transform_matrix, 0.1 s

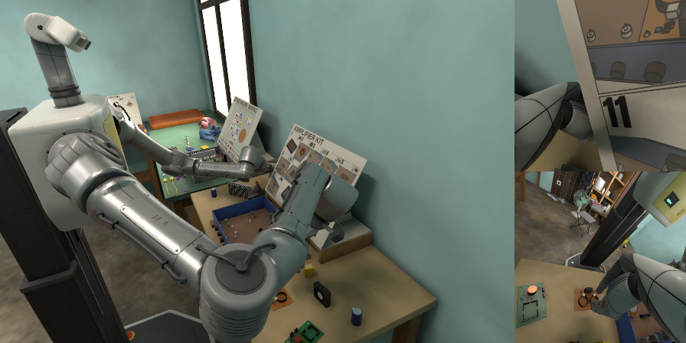R 466 -340 124, 0 1 -100, -86 50 0, 6, tips 16 34 135, 17 66 135, 7 47 80, -11 43 71. L 705 217 19, 16 -11 -98, -86 -50 -8, 0, tips 17 -41 135, 18 -57 136, 6 -47 80, -11 -43 71. Base. Camera 214 -849 684, 31 84 -44, 92 -38 -8
right matrix: -0.503 -0.865 0.000 0.466 -0.865 0.503 0.005 -0.340 -0.005 0.003 -1.000 0.124; gripper: 0.006; thumb: 0.016 0.034 0.135; index: 0.017 0.066 0.135; middle: 0.007 0.047 0.080; ring: -0.011 0.043 0.071
left matrix: 0.477 -0.864 0.159 0.705 -0.861 -0.496 -0.111 0.217 0.175 -0.084 -0.981 0.019; gripper: 0.000; thumb: 0.017 -0.041 0.135; index: 0.018 -0.057 0.136; middle: 0.006 -0.047 0.080; ring: -0.011 -0.043 0.071
base: 0.000 0.000 0.000

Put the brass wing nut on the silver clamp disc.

right matrix: -0.503 -0.865 0.000 0.466 -0.865 0.503 0.005 -0.340 -0.004 0.002 -1.000 0.124; gripper: 0.007; thumb: 0.015 0.034 0.134; index: 0.016 0.066 0.135; ring: -0.011 0.043 0.072
left matrix: 0.477 -0.865 0.158 0.705 -0.861 -0.496 -0.111 0.217 0.174 -0.083 -0.981 0.019; thumb: 0.019 -0.059 0.127; index: 0.021 -0.038 0.128; middle: 0.007 -0.047 0.076; ring: -0.011 -0.043 0.068
